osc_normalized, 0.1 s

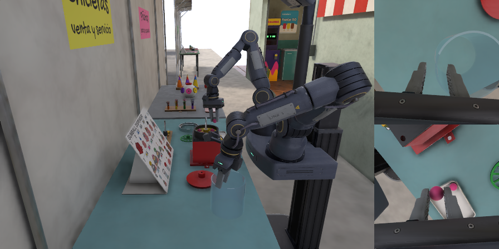R 325 -231 167, -9 5 -99, 87 -48 -11, 23. L 369 391 153, 17 -13 -98, -58 -81 1, 33. Base. Camera 484 1148 641, 0 -94 -34, -100 1 -2

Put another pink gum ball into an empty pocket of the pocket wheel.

[0.053, 0.100, 0.072, -0.004, -0.024, 0.110, 0.66, 0.000, 0.000, 0.000, 0.000, 0.000, 0.000, 0.40, 0.000, 0.000, 0.000]
